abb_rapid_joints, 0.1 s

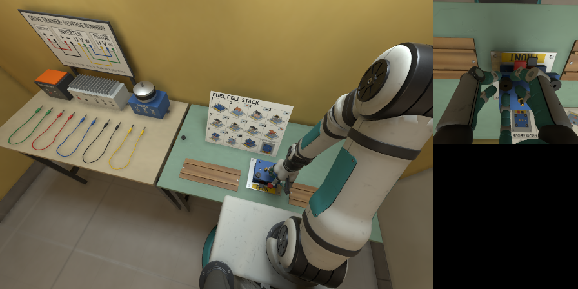R joints 3 27 143 1 10 -41, 366 -13 98, 0 0 -100, 79 61 0, 37, tips 0 -27 147, 25 -8 146, 16 21 146, -16 21 146, -26 -8 147. Torso joints 838. Base. Camera 8 204 909, 50 13 -86, 25 -97 0
MoveAbsJ [2.8,27.3,142.5,1.2,10.3,-41.3], vmax, fine, tool0;
g_MoveTo 37.1;
Set_thumb [0.0,-26.7,146.9];
Set_index [25.3,-8.2,146.4];
Set_middle [15.6,21.3,146.4];
Set_ring [-15.7,21.4,146.4];
Set_little [-25.5,-8.2,146.6];
Set_torso [838.5];
Set_base [0.0,0.0,0.0];

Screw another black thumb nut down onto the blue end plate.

MoveAbsJ [2.8,27.2,142.7,1.7,9.9,-68.3], vmax, fine, tool0;
g_MoveTo 37.2;
Set_index [25.8,-9.0,145.8];
Set_middle [16.0,21.6,146.5];
Set_ring [-15.5,21.1,145.8];
Set_little [-25.4,-8.1,146.7];
